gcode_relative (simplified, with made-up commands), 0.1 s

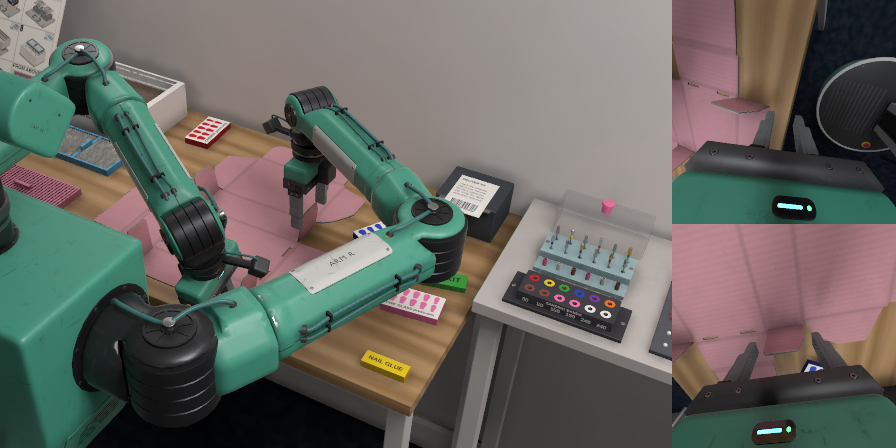R 649 -113 61, -1 0 -100, 100 0 -1, 80. L 363 -113 50, 29 1 -96, -96 -1 -29, 29. Base. Camera -449 -711 993, 71 35 -61, 47 -88 4

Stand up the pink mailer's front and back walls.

T1 G91 G1 X-0.2 Y0.5 Z-6.2
T2 G91 G1 X1.4 Y-0.1 Z-6.5 A0.0 B0.1 C-0.3 S29.0
